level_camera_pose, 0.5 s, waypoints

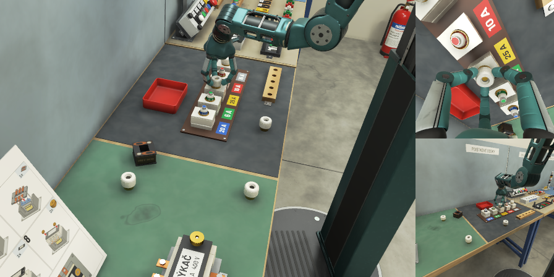R 81 677 1151, 0 100 0, 21 0 -98, 31, tips 0 -23 152, 21 12 151, -20 12 152. Base. Camera 749, 5 62 78, 100 -8 0
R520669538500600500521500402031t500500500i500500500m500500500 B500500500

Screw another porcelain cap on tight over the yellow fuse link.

R520670538500600500423500436015t500512495i486491493m515491493
